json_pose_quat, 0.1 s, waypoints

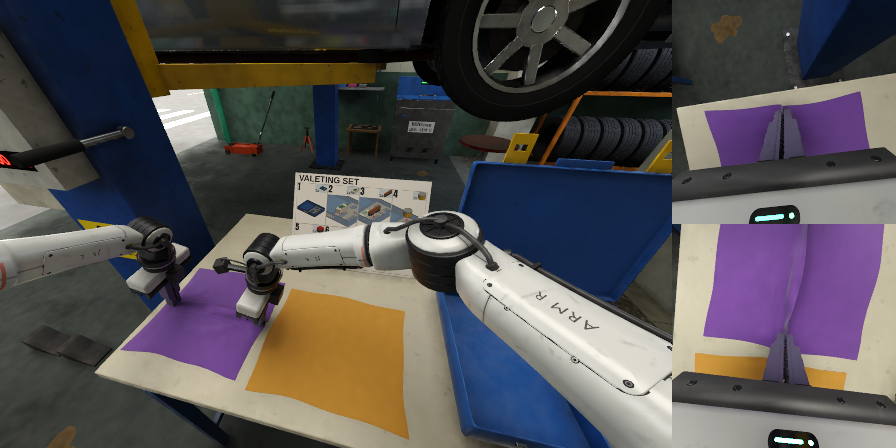R 499 143 16, 9 25 -97, 94 -34 0, 3. L 591 388 16, 9 24 -97, 94 -34 0, 3. Base. Camera 156 -12 558, 80 -11 -59, -13 -99 0
{"right": {"position": [0.499, 0.143, 0.016], "rotation": [0.074, -0.810, -0.571, -0.109], "gripper": 0.003}, "left": {"position": [0.591, 0.388, 0.016], "rotation": [0.075, -0.813, -0.568, -0.109], "gripper": 0.003}, "base": [0.000, 0.000, 0.000]}

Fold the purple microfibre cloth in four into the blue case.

{"right": {"position": [0.499, 0.143, 0.018], "rotation": [0.073, -0.812, -0.569, -0.107], "gripper": 0.005}, "left": {"position": [0.590, 0.388, 0.018], "rotation": [0.074, -0.815, -0.565, -0.107], "gripper": 0.004}}
